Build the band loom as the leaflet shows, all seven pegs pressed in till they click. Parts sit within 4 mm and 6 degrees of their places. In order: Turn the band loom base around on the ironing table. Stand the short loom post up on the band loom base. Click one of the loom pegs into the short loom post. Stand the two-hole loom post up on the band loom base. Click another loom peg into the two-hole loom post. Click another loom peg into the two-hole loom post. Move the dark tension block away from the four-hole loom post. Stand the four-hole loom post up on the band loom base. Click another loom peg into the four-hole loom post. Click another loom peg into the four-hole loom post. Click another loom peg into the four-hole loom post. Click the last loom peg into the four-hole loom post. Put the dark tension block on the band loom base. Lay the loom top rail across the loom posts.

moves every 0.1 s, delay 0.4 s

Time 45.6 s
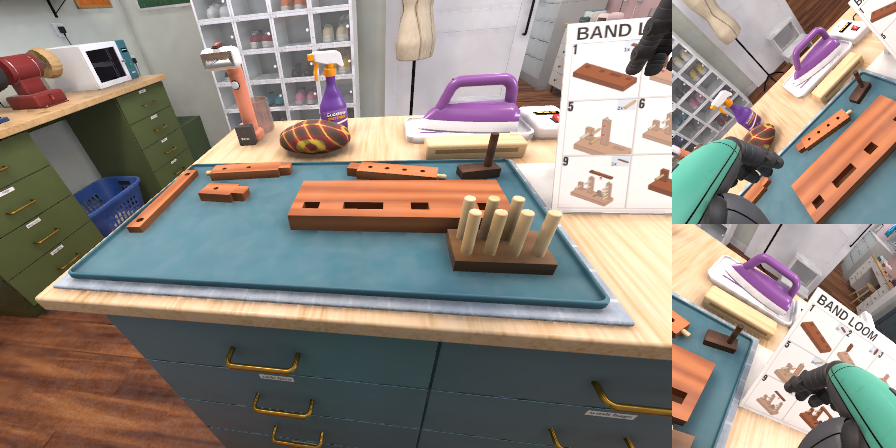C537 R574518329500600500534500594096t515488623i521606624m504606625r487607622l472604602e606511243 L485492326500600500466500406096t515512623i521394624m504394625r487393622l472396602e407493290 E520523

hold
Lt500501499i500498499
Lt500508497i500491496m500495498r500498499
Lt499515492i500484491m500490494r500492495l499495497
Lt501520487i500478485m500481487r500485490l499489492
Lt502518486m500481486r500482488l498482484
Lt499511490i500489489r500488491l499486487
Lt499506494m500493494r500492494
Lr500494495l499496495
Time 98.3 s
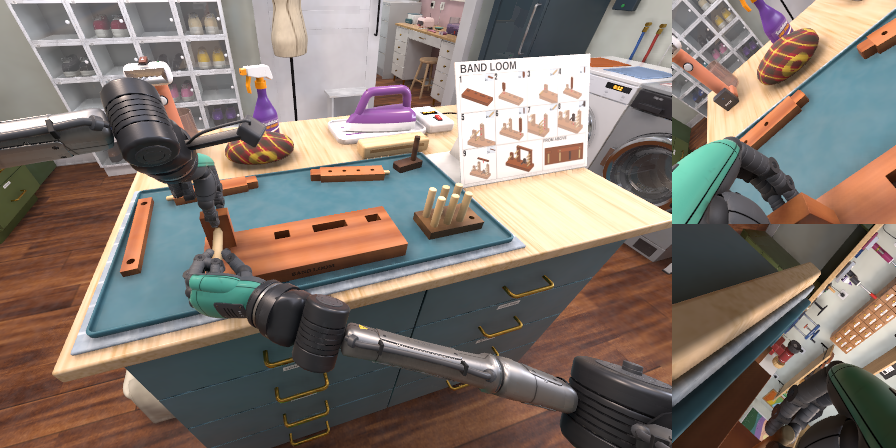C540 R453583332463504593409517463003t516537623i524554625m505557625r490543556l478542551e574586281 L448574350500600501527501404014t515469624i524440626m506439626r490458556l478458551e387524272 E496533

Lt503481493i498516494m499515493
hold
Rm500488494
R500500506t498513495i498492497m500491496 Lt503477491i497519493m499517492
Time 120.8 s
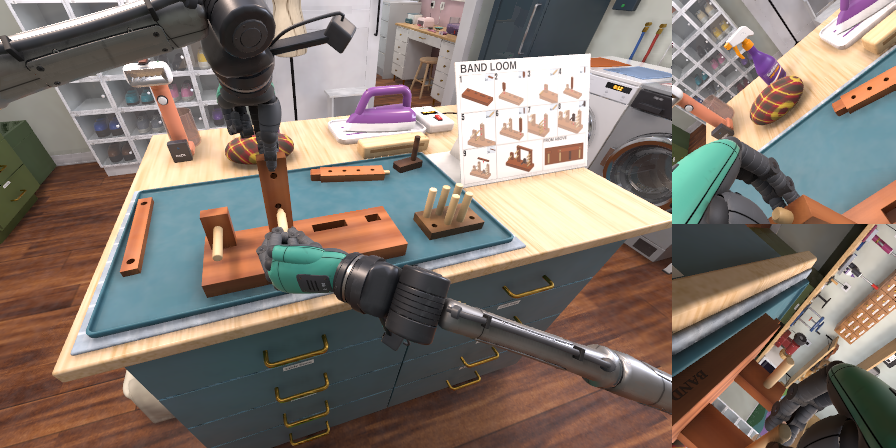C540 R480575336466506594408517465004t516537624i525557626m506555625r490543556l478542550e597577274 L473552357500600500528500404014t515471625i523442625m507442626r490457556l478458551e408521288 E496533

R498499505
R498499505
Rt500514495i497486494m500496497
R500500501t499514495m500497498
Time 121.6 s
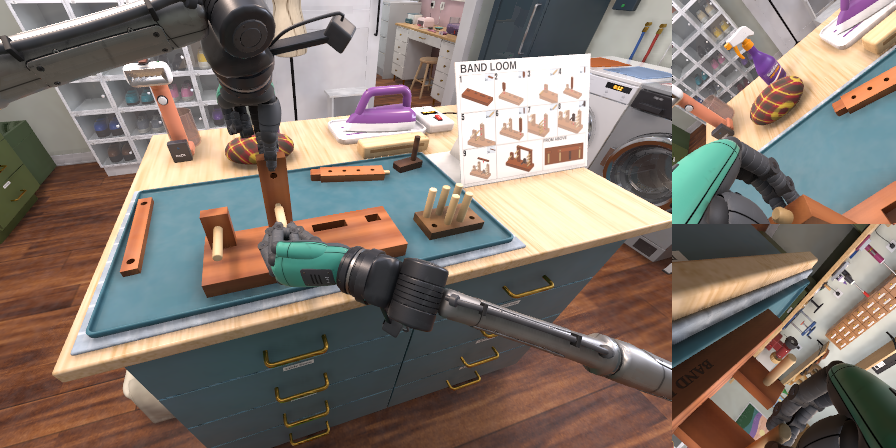C540 R479575338461503592409518462004t517537624i524558626m506554625r490543556l478542550e598574276 L473552357500600500528500404014t515471625i523442625m507442626r490457556l478458551e408521288 E496533

R499499504t499517494i497484494m500495498 L500501500
R499499506t500519492i497483493m500493497
R499499506500499500500t500520492 L500502500
R499500507
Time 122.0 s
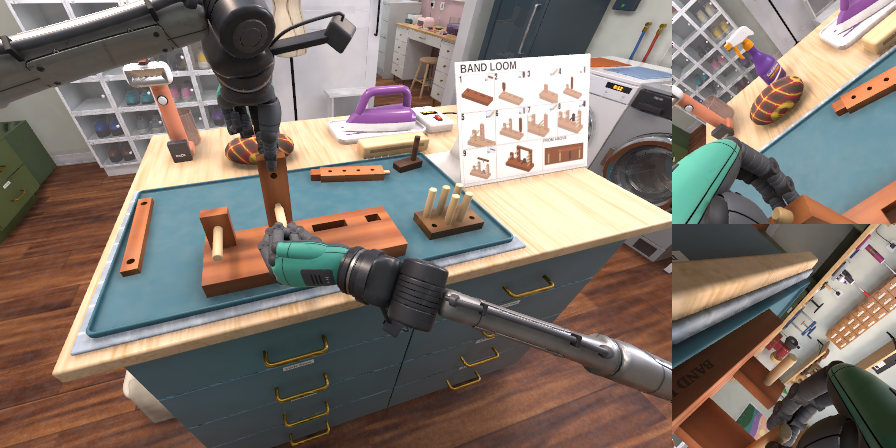C540 R479575338462502592409518462004t516537624i524559626m506554625r490543556l478542550e598575275 L473552357500600500528500404014t515471624i523442625m507442626r490457556l478458551e408521288 E496533

R500500507 L501503500499500500500
hold
R500500505501500500500
hold
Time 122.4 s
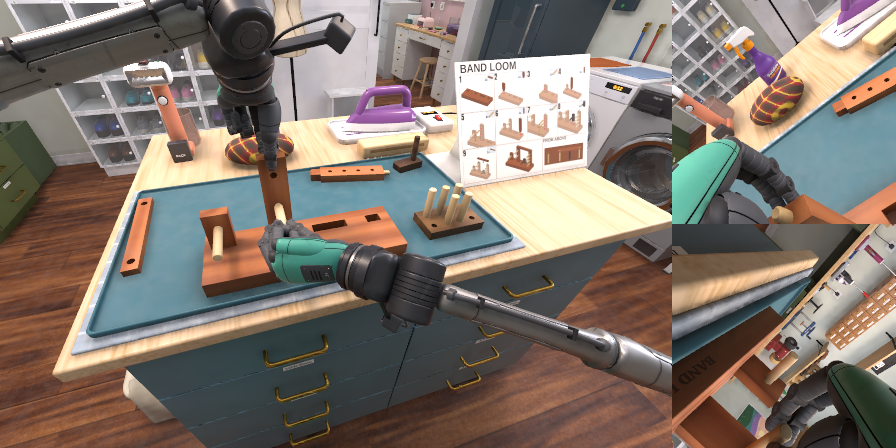C540 R479575340461503592410517461003t515537624i525557626m505555625r490543556l478542550e597574277 L473552358500600500528500404014t515471624i524441625m507442626r490457556l478458551e408521289 E496533

hold
R500499502t501515494i496488495m500494497 L500502501t504472490i498513495m498516492
R499499500t500505499i499496499m500498499 L500501502t506460480i496520491m498522487r500500501
Rt500499500i500501500m500501500 Lt506458478i496521490m498523487
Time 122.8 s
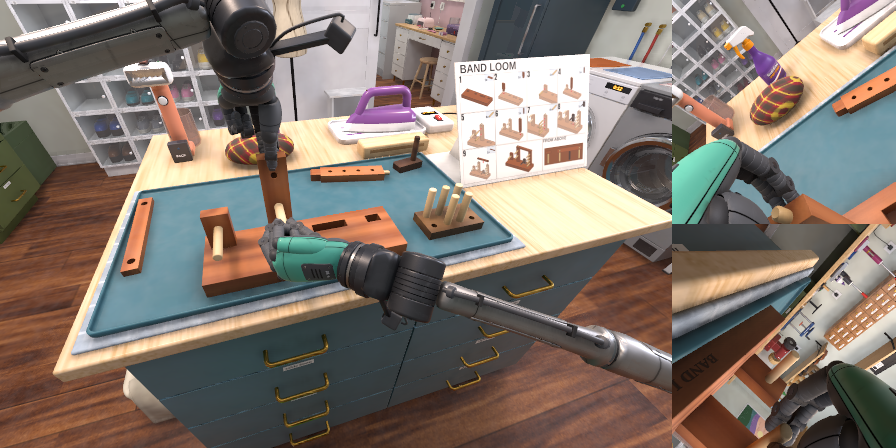C540 R479575340460502592410517461003t514537624i525557626m505555625r490543556l478542550e597573277 L473552358500600500528500404014t515471624i524441625m507441626r490457556l478458551e408521289 E496533

R500500499t500499500 Lt506457478i497522490m499523487
R502500496t500499500i500502500m500502500 Li500523490r500500499
R503500492t500498500i500502500m500503500 L499501500500499500500
R505500487499501500500t500495500i500506500m500507500r500499501l500499501 Li496521490
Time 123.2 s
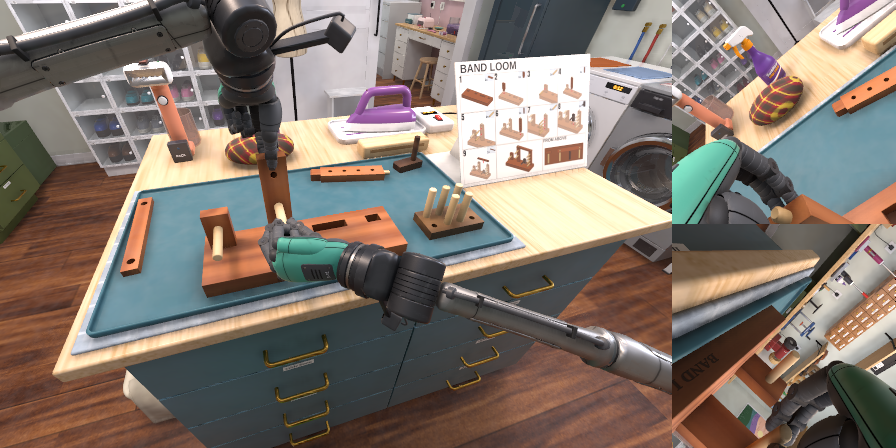C540 R479575340461502592410518461005t514536624i525558626m505555625r490543556l478542550e597573277 L473552358500600500527500404013t515470624i520442625m505442626r490457556l478458551e408521289 E496533

R507500485t501489500i499511499m500514500r500500503l501497503
R510500489499503500500t501491500r500499505l500499504
R511499495499505500500i499505499m501507500r500497505l501498504 Lt505455477i490517492
R510499499499505499500i499501500r500498505l501499505
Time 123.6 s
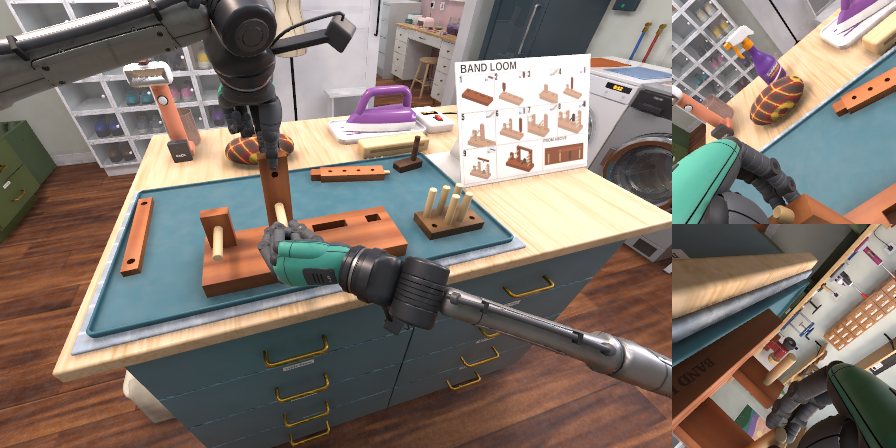C540 R480575338461502592410518461010t514534624i525561626m505558625r490543556l478542550e598574276 L473552358501600500528500404013t516471624i525443625m507442626r490457556l478458551e408521289 E496533

R508499501499504499500t500499500r500500503l500500503 L500501500t506455477i491519491
R505499502r500501503l500500503
Rr500500502
hold
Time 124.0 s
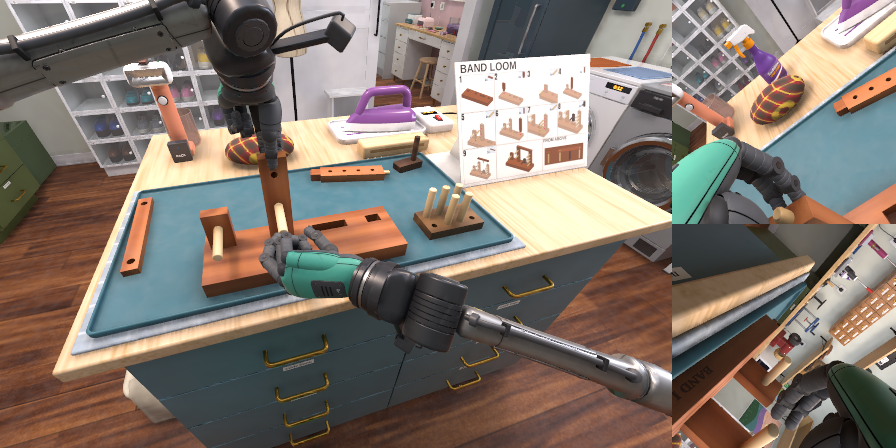C540 R484575334465504594408517465030t515525624i524570625m506570625r490541561l478540555e601576271 L473552358500600500528500404013t515471624i527443625m507443626r490457556l478458551e408521289 E496533

Rr500499501l501500501
hold
R499500502
R497499503499501501500
R497499505
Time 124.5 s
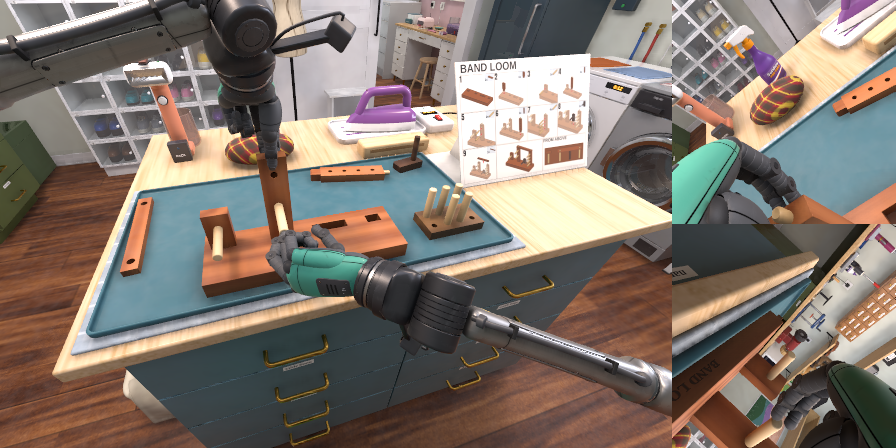C540 R486574334468504595407518468031t515524624i524570625m506570625r490541565l478539559e602575270 L473552358500600500528500404013t515471624i525443625m507443626r490457556l478458551e408521289 E496533

R498499506
R499499506 L500502499
R500499507 L501502498
R500499509500500500500 L501503497t507457477i495521490
R500499511 L501504497
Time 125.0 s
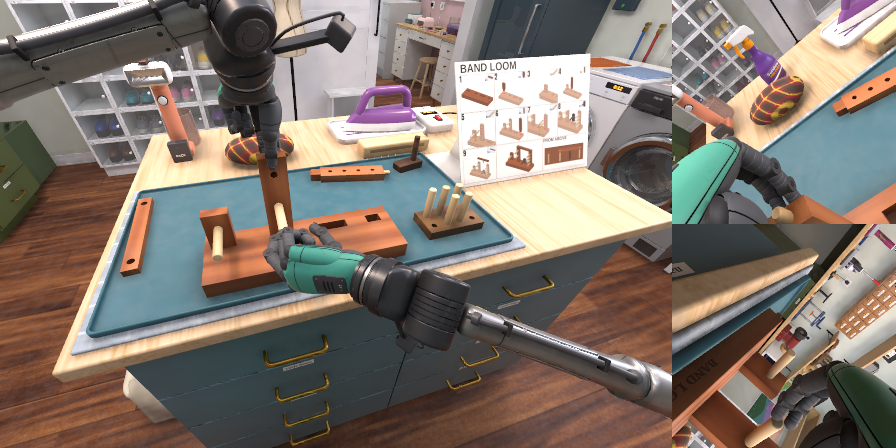C540 R485574336469505595407517468031t515524624i524570625m506570625r490540566l479539559e600576271 L473552358500600500528500404013t515471624i525443625m507443626r490457556l478458551e408521289 E496533

R500499512 L501504497
R500500513 L501504496t507459479i501524489m498525487
Rm500502502
Ri500501501m500503502 L502505496
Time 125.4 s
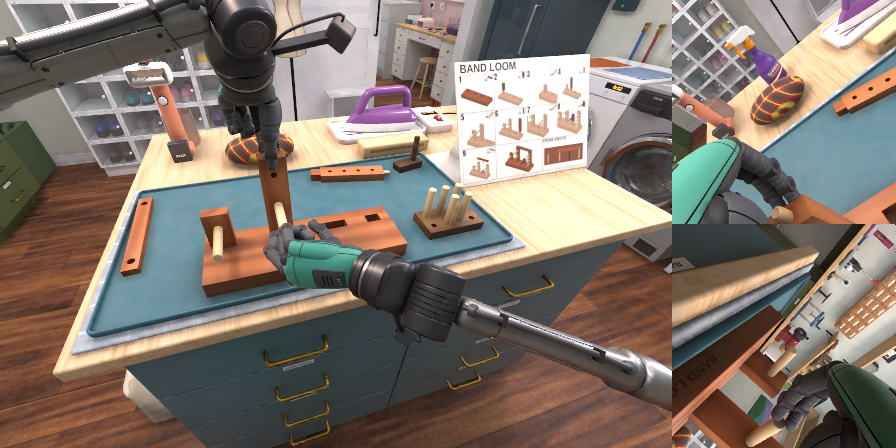C540 R484574337468505594407516467030t515524624i524569625m506569625r490540566l479539559e600575272 L473552358500600500528500404013t515470624i523442625m507442626r490457556l478458551e408521289 E496533

Lt506460479m499526485
Ri500502501
R501498510 L502504498
R501499505m499504503 L501503500
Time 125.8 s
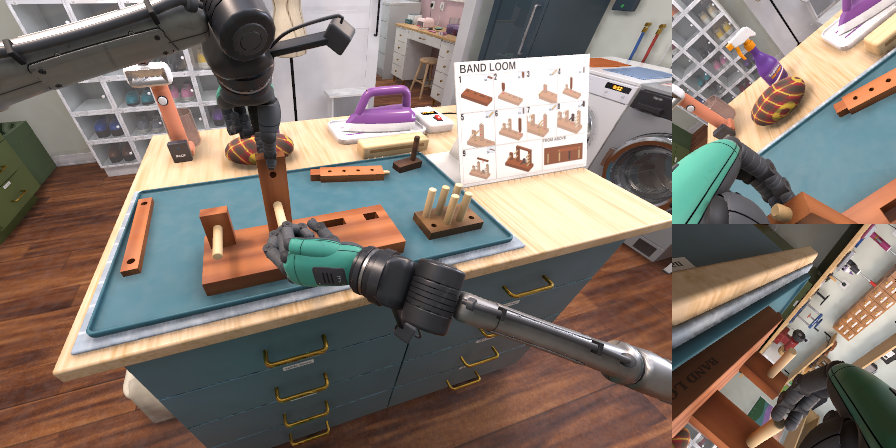C540 R484574338466506594407516466030t515524624i524569625m507569624r490540566l479539559e600574273 L473552358500600501528501404013t516468624i521440626m506440627r490457556l478458551e407522289 E496533

R502499499 L501501502t504460479
R502500495500502500500 L501501502
R502500494499502500500
R507499495497503502500i500499500m500499499
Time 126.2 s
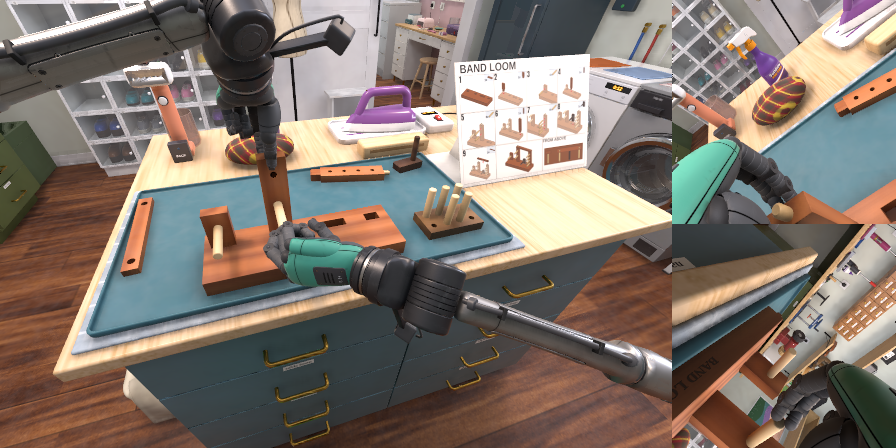C540 R484574338467506594407516466030t515524624i524570625m507569625r490540566l479539559e600574273 L473552358500600501528501404013t517468624i522440626m506440627r490457556l478458551e408522289 E496533

R512498497494505504500m501498498
R518499501489508505500
R523498506486510507500
R526497512483513508500 L500501500
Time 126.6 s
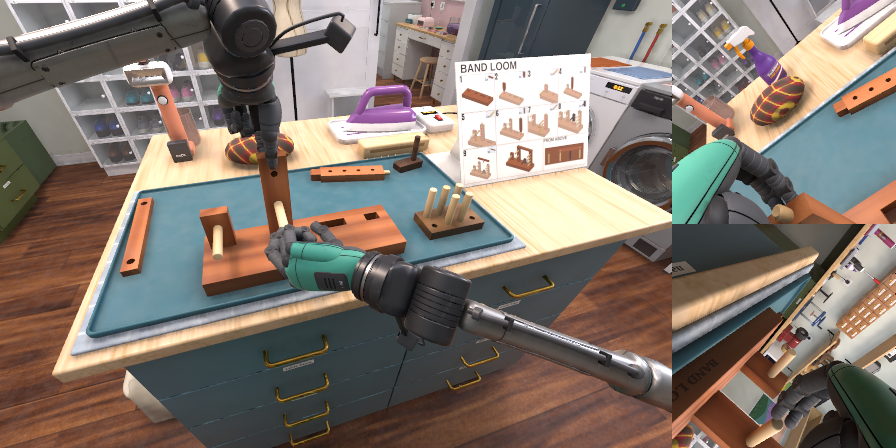C540 R486574336469507595406516468032t515524624i524571626m506572627r490540566l479539559e601575271 L473552358500600500528500404013t516470624i522441625m506441626r490457556l478458551e408521289 E496533

R527496516481514509500
R526497518480514510500
R525497520480515510500
R524497521480515510500 Lt503459479i497523489m499524486
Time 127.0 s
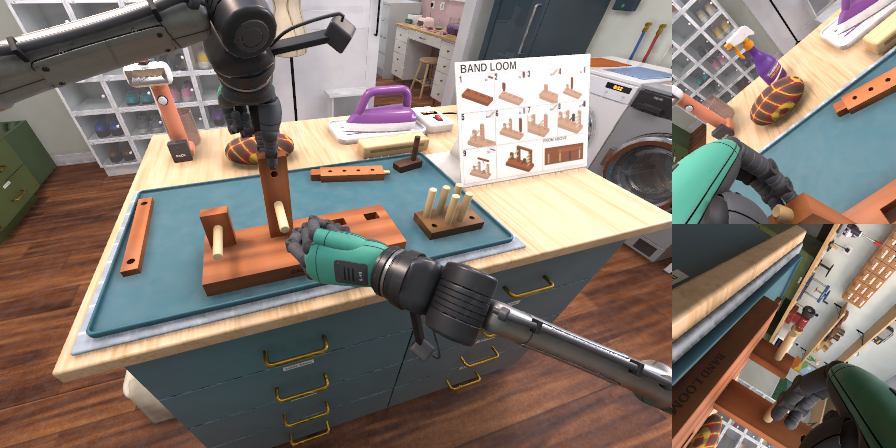C540 R495574337480521596402502479031t515524624i524570626m507570625r490540566l479539559e604575267 L473552358500600500528500404013t516470624i522441625m506441626r490457556l478458551e408521289 E496533

R524497521480515510500
R525497520480515509500
R525497520481514509500 Li495521490
R526497521481514510500
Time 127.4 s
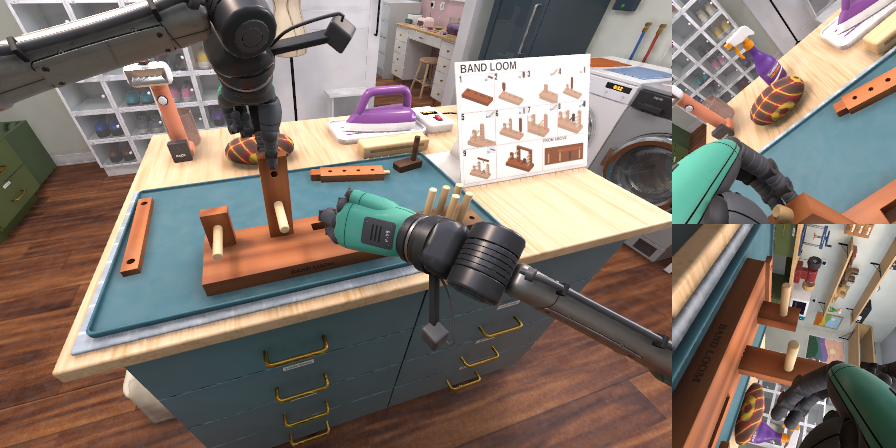C540 R506573345496548588401485503031t515524624i524570626m507570625r490540566l479539559e605574267 L473552358500600500528500404013t516470624i522441625m506441626r490457556l478458551e408521289 E496533

R526497521480515510500
R526497521480515510500 Lt503457478i491518491m498523487
R526498522481514509500
R527499522481514509500
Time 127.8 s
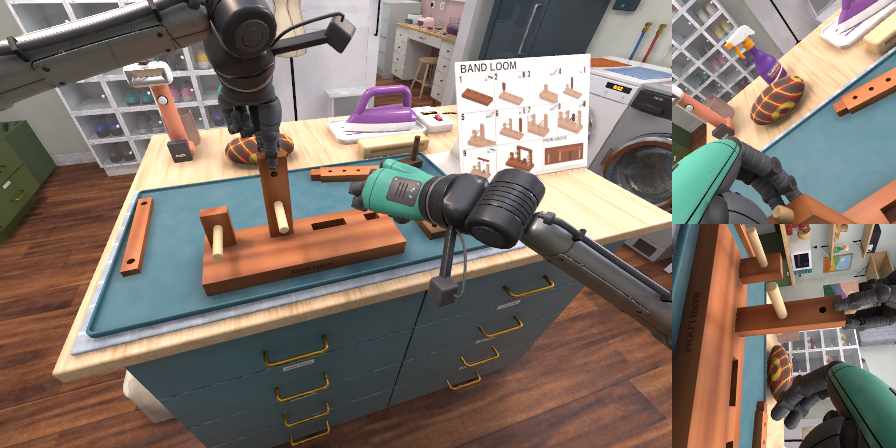C540 R518573354504572569408476531031t515524624i524570626m507570625r490540566l479539559e605571270 L473552358500600500528500404013t516471624i528442625m506442626r490457556l478458551e408521289 E496533

R527499522480515510500 Li497522490
R527499522480515510500
R526499522481514509500
R524499520483513508500
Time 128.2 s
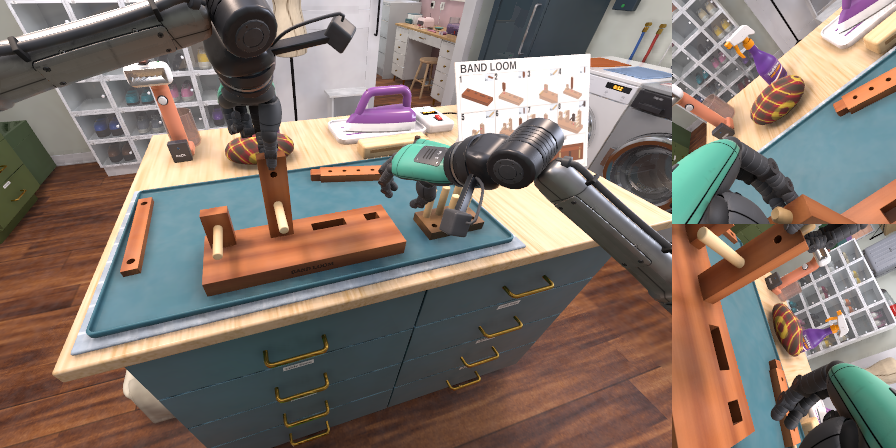C540 R529573362505590543421477557031t515524624i524570626m507570625r490540566l479539559e602569275 L473552358500600500528500404013t515471624i521442625m507442626r490457556l478458551e408521289 E496533

R520500516485511507500
R515500512489508505500
R511500508493506504500
R506499504496503502500
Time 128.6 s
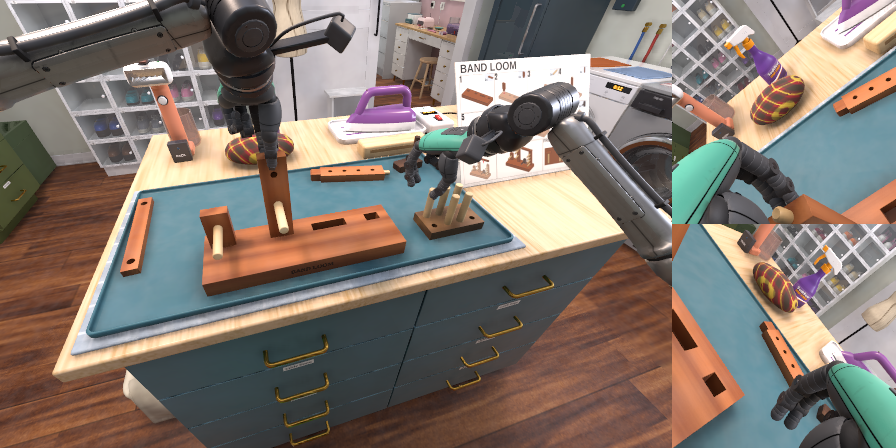C540 R541573371497599514439487578031t515524624i524570626m507570625r490540566l479539559e598566281 L473552358500600500528500404013t515471624i523442625m507442626r490457556l478458551e408521289 E496533

R502499502
hold
hold
hold
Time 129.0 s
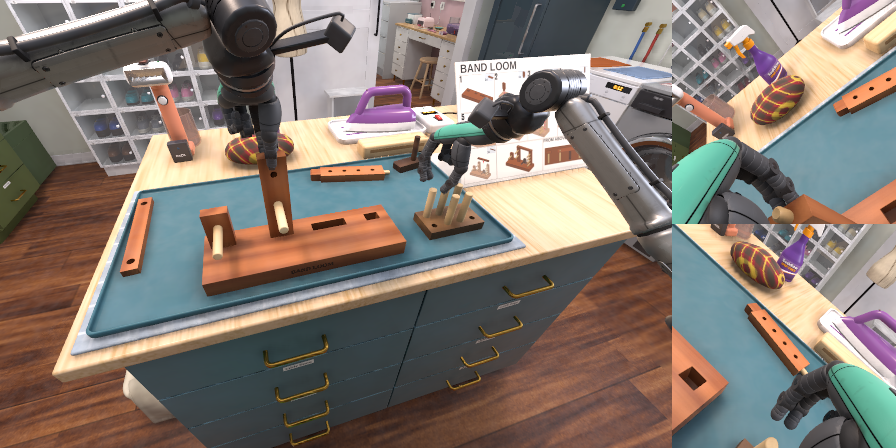C540 R547573375490600499449495586031t515524624i524570626m507570625r490540566l479539559e595563286 L473552358500600500528500404013t515471624i523442625m507442626r490457556l478458551e408521289 E496533

R501503500t500504500i500494500m500495500
R500507500500501500500
R500510500t500504500i500493499m500495500
R500512500t500504500i500493499m500495500
R500513500500500499500t500504500i500494500m500495500 Li497520490
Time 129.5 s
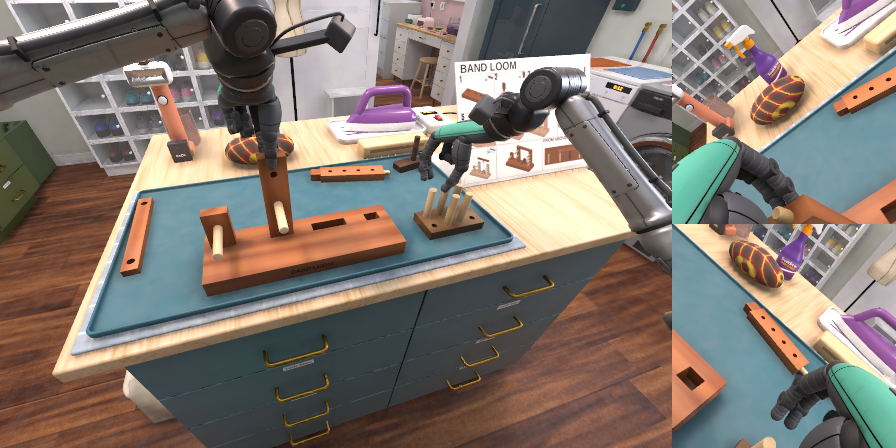C540 R547573375490600499449496586031t515524624i524570626m507570625r490540566l479539559e595563287 L473552358500600500528500404013t515471624i523442625m507442626r490457556l478458551e408521289 E496533

R500512500t500504500m500495500
R500508500t500504500i500495500m500495500
R500504500t500504500i500494500m500495500 Li502523489m498523487
R500501500t500504500i500494500m500495500
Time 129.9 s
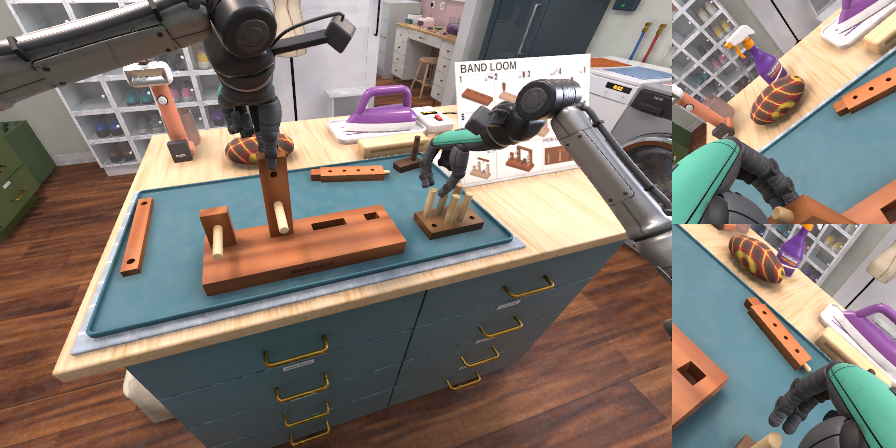C540 R547577375490600499450496587020t515528624i524562625m507565625r490540566l479539559e595565285 L473552358500600500528500404013t515471624i523442625m507442626r490457556l478458551e408521289 E496533

Rt500501500i500497500m500499500
R500501500t501509497i499497498m499496498r500500499 Li499521490
Rt502518494i498493497m499493496r500500497l500500498
R500499500t502524490i497490495m499490494
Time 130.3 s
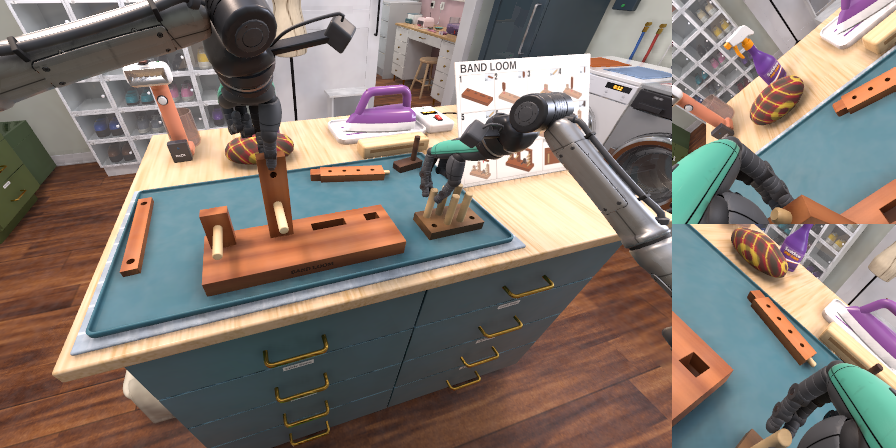C540 R547581375491600499450496587010t515533624i524556626m507559626r490540566l479539559e595566284 L473552358500600500528500404013t514471624i518442625m506442626r490457556l478458551e408522289 E496533

R500496500t502521492r500500497l501500497 Lt503457478i497519491
R499492499501500500500t502521492i497488495m500489495r500500497
R497489497503499499500m500488495l501501498 Li495518492
R492487494506496497500r500500497l500500498 Li491515494
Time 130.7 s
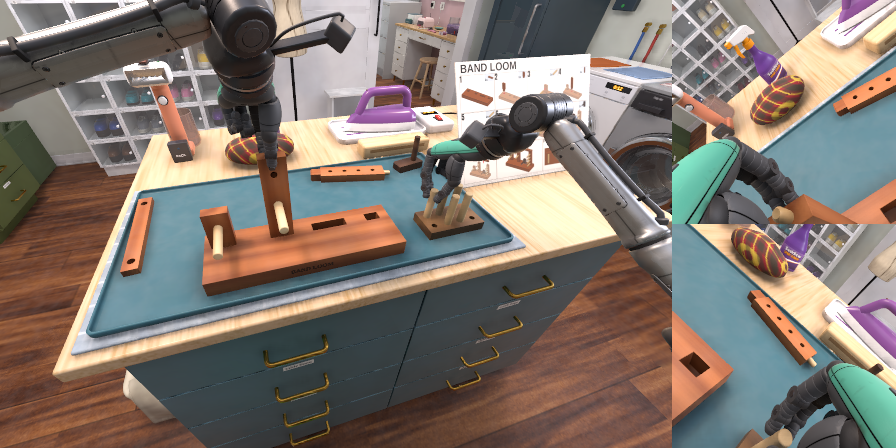C540 R547581375491600499450496587006t515534624i524555626m506557625r490540565l479539559e595566284 L473552358500600500528500404013t515471624i523443625m506442626r490457556l478458551e408521289 E496533

R485486490509492496500
R478489485514489493500r500501497l500500498 Lt505457478i493518492
R473491481518487491500 Li495520491
R470492478521485490500i497489496r500501498l500501498
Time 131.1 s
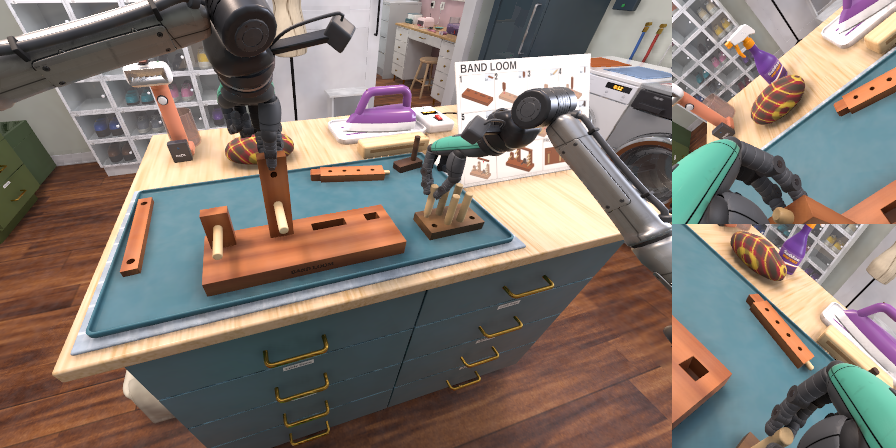C540 R546578375492600501450495586005t515536624i524554625m507558625r490540561l479539556e595565284 L473552358500600500529500404013t515471624i530443625m506443626r490457556l478458551e408521289 E496533

R469493477521484490500
R468494477521484490500r500501498l500501498 Li493518492
R468495477521484490500
R469495478521484490500
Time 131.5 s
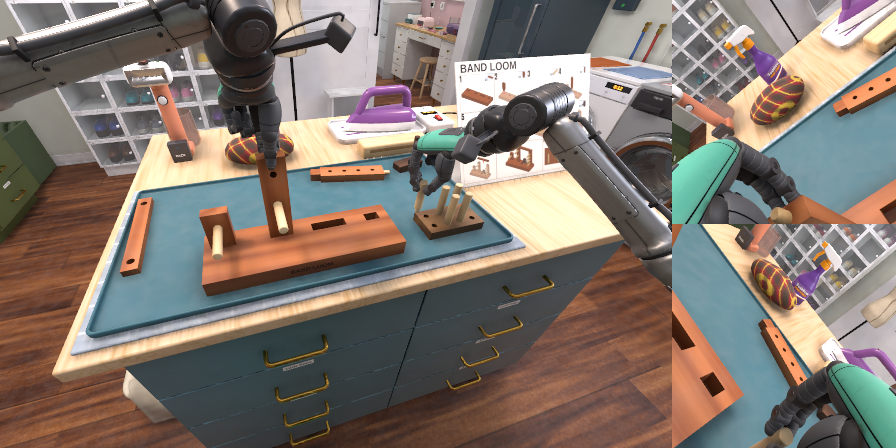C540 R538573369500598521436484575005t515536624i524554625m507557625r490541558l479540553e598567281 L473552358500600500528500404013t514471624i525442625m506442626r490457556l478458551e408521289 E496533

R469495479521484490500r499502499l500501500
R470495479522484490500
R470496479522484490500 Lt505457478i492519491
R470496478521484490500
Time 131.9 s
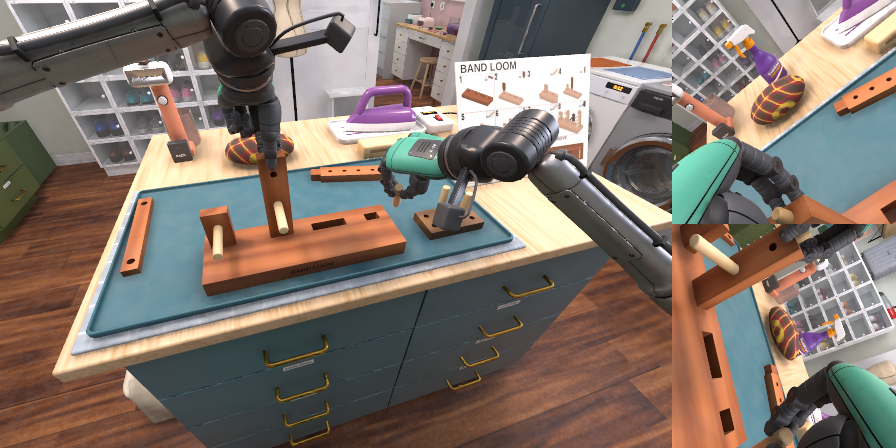C540 R524570361506585552417475550005t515536624i524554626m507557625r490542556l478541551e601569277 L473552358500600500529500404013t515471624i528443625m506443626r490457556l478458551e408521289 E496533

R471496478521484490500 Lt506457478i495521490
R471496479521484490500 Li501523489
R471496480521484490500
R470495481522484490500
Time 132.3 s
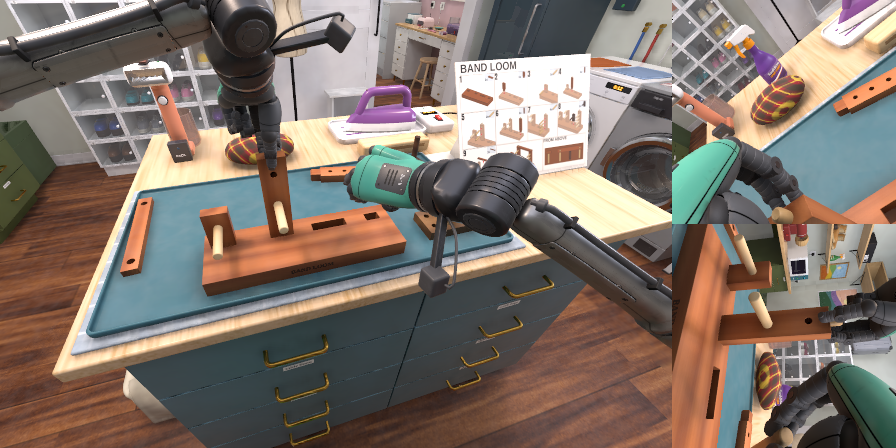C540 R510567352502563578405478520005t515536624i524553626m507557625r490543556l478542551e601572274 L473552358500600500528500404013t515471624i525442625m506442626r490457556l478458551e408521289 E496533

R470495483522484490500 Li497520491
R471496486519485491500
R474496490516487492500
R481497493512491494500 Lt504456478i494518492
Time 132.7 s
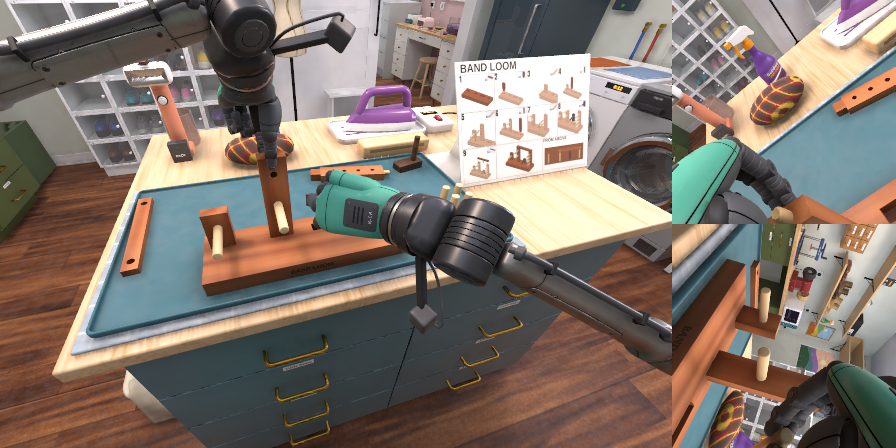C540 R497564343488535593401491491005t515536624i524553626m507557625r489543556l478542551e601573273 L473552358500600500528500404013t516471624i523443625m506443626r490457556l478458551e408521289 E496533

R488498496508494497500
R494499498504496499500
Li494520491
R500499500
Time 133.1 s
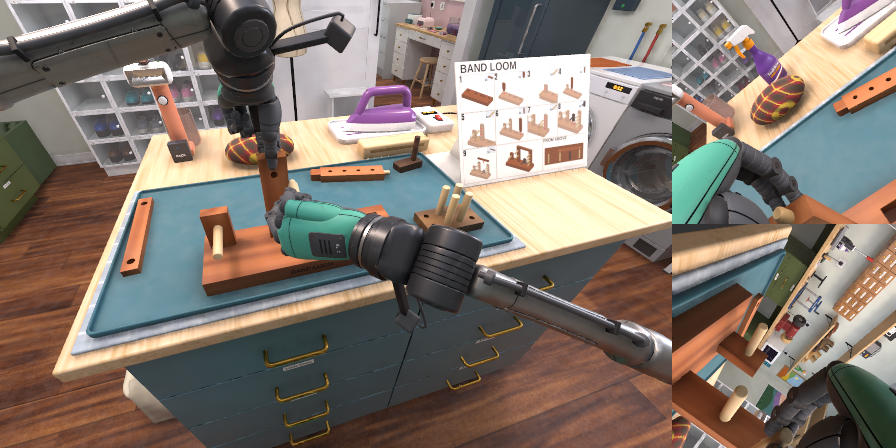C540 R484561337471510595405511470005t515536624i524554626m507557625r489543556l478542551e598572277 L473552358500600500528500404013t516471624i527443625m507443626r490457556l478458551e408521289 E496533

hold
hold
R500500500
hold
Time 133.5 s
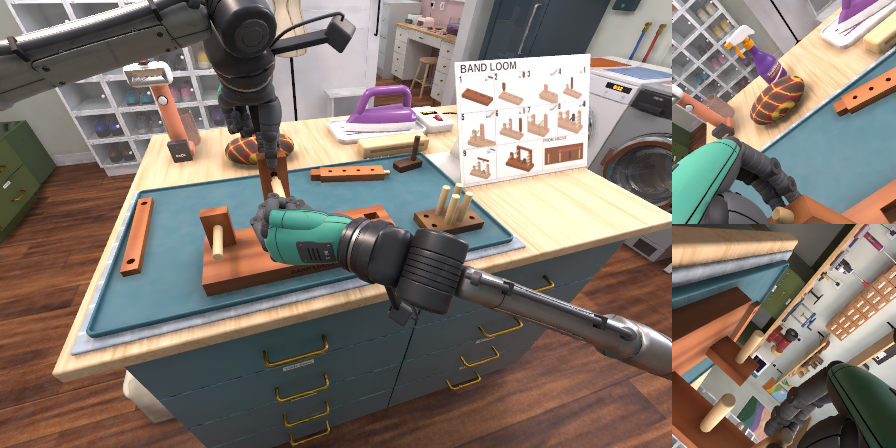C540 R480561336465504594408516465005t515536624i524553626m507557625r489543556l478542551e597571279 L473552358500600500528500404013t515471624i525443625m506443626r490457556l478458551e408521289 E496533

R499500502500501499500
R497499503500502499500
R497499504
R499500505
R499500505
R499499504i497489495m498487494
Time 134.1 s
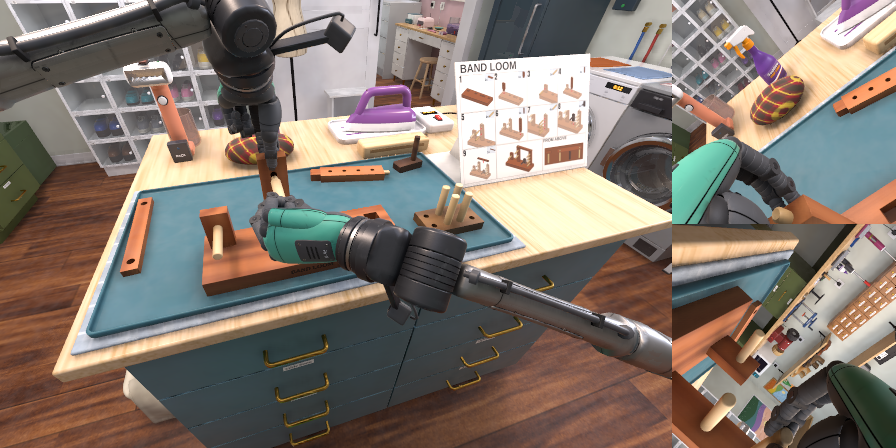C540 R480561336466504594408517466005t515536624i524553626m507557625r489543556l478542551e597571279 L473552358500600500528500404013t515471624i524443625m506443626r490457556l478458551e408521289 E496533

R499499502
hold
R500500501
R500500501
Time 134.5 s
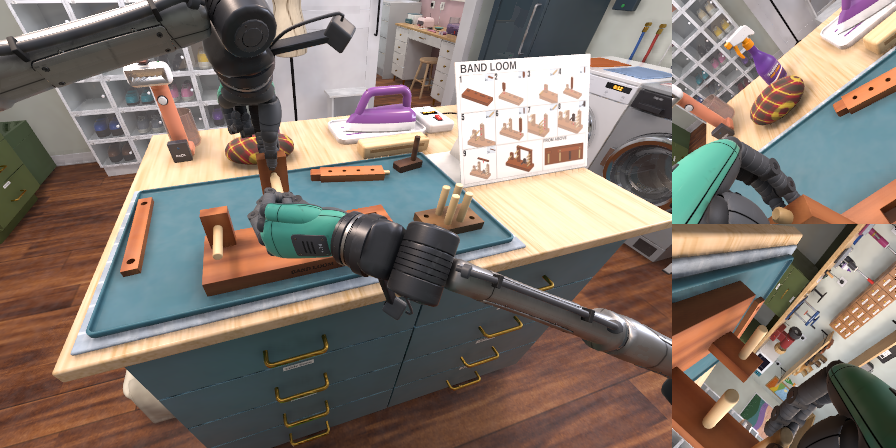C540 R479561338467504594407517466005t515536624i524553626m507557625r489543556l478542551e595572280 L473552358500600500528500404013t515471624i524442625m506443626r490457556l478458551e408521289 E496533

hold
R500500502
R500500503
R499500505 L500501499
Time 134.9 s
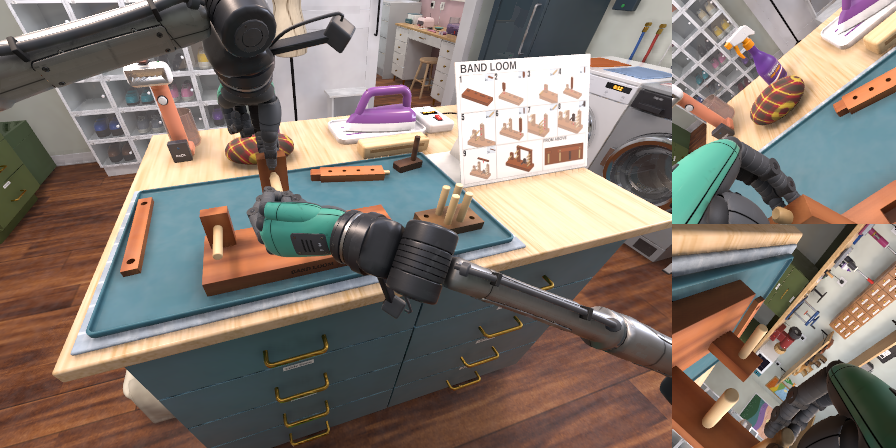C540 R479560339467504594407517466003t515536624i524552625m505556625r489543556l478542551e595571281 L473552358500600500528500404013t515471624i524442625m506442626r490457556l478458551e408522289 E496533

R499500506501500500500
R499499507 Li495522490
R499499507500499500500 L501501498
R500500507
R500500507t501520493i497491496m501488494 L501502497
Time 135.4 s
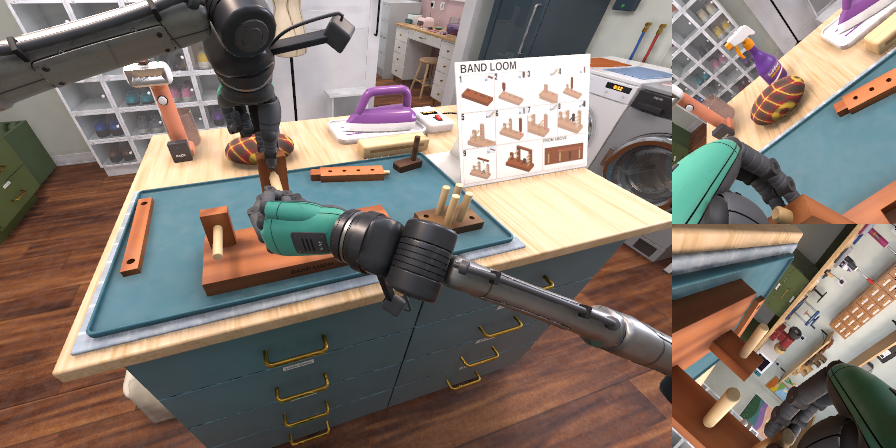C540 R479561339466504594407517466003t515536624i524552625m505556625r489543556l478542551e595571281 L473552358500600500528500404013t515470624i524442625m506442626r490457556l478458551e408522289 E496533

Lt505459479
hold
hold
R500500503t500510497i499495498m499494497 L501501499
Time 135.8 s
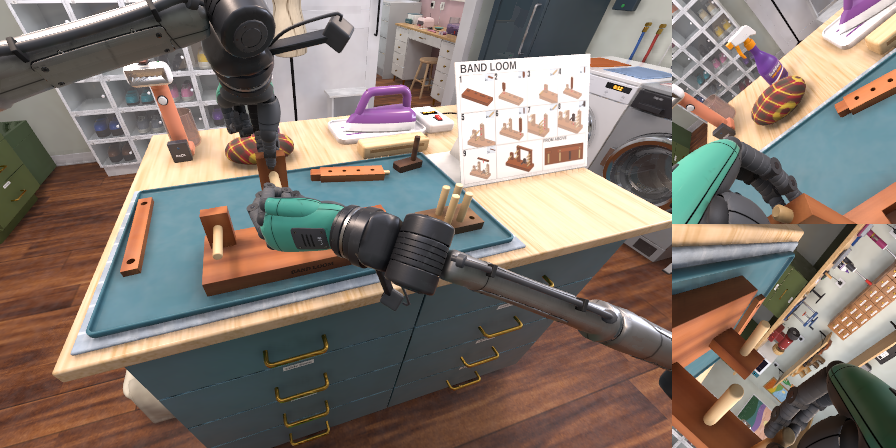C540 R478560341465504594408517465003t515536624i524552625m505557625r489543556l478542551e595570281 L473552358500600500529500404013t516470624i526442626m507441627r490457556l478458551e408522289 E496533

R500500500t500501500i501500500m499500500 L501501501
R500500500t500499500i500501500m500501500 L501501501
R500500499t500499500i499502500m500501500
R501500496t500498500i500502500m500502500 L500501500
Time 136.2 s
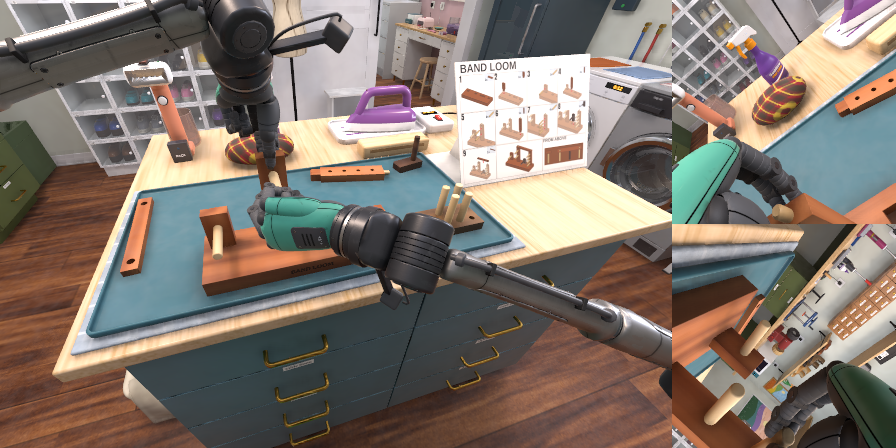C540 R478560341465503594408517465004t515536624i524552625m507557625r489543556l478542551e595570282 L472552358500600501529500404013t516470624i526442626m507441627r490457556l478458551e408522289 E496533

R503500491t500498500i500503500m500502500
R506500486t500491499i501513499m500508499r500498504l501498502
R508500485t500490500i499514500m500510499r500499503l500499503
R510498490500501500500t500493500r500498507l501498505
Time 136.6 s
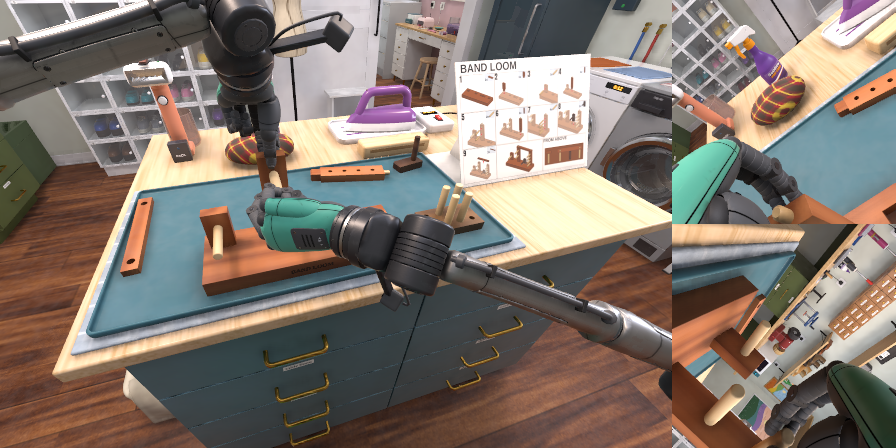C540 R478560340466503594408517466008t515533624i524555625m506560626r489543556l478542551e595571281 L473552359500600500528500404013t516470624i526442626m507442626r490457556l478458551e408522289 E496533

R512497496m500504500r500500504
R511497500499501499500r500499503
R508497501499501499500r500500502l500500502 Lt506458479i493522489m498524486
R505498502r500500502
